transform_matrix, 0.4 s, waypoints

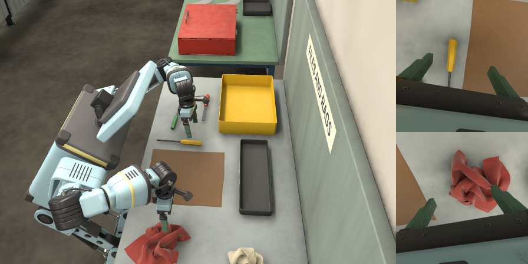R 435 -314 128, 0 0 -100, 0 -100 0, 110. L 473 184 121, 14 -10 -99, -13 -99 8, 110. Base. Camera 650 -1172 1276, -8 75 -65, 100 9 -3
right matrix: 1.000 0.000 0.000 0.435 0.000 -1.000 0.000 -0.314 0.000 0.000 -1.000 0.128; gripper: 0.110
left matrix: 0.981 -0.133 0.142 0.473 -0.120 -0.988 -0.096 0.184 0.153 0.077 -0.985 0.121; gripper: 0.110
base: 0.000 0.000 0.000

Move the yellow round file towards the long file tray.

left matrix: 0.999 -0.048 -0.008 0.439 -0.048 -0.999 -0.003 0.206 -0.008 0.003 -1.000 0.116
